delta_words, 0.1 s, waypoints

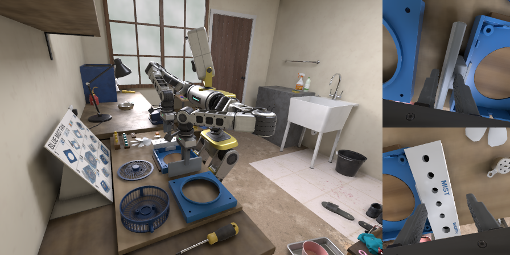R -123 401 943, 0 100 0, -41 0 91, 62. L -13 427 696, 1 100 1, -40 0 92, 24. Base. Camera 514, 1 36 93, 100 -3 0

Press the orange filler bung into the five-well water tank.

R left 30 down 1 away 58 tipleft 1 close 16 L right 0 tipaway 0 B500500500
